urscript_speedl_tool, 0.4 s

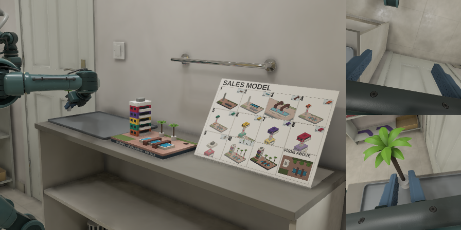R -511 350 1815, -64 59 49, 61 0 79, 19. L -783 230 1812, 0 100 0, -74 0 68, 110. Base. Camera 1216, 0 21 98, 100 -2 0

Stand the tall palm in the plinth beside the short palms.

speedl(in_tool([0.080, -0.004, -0.236, -0.25, -0.01, 0.17]), a=5) # right
rq_move(233) # right
speedl(in_tool([0.000, 0.000, 0.000, 0.00, 0.00, 0.00]), a=5) # left
rq_move(0) # left
set_base([0.000, 0.000, 0.000])
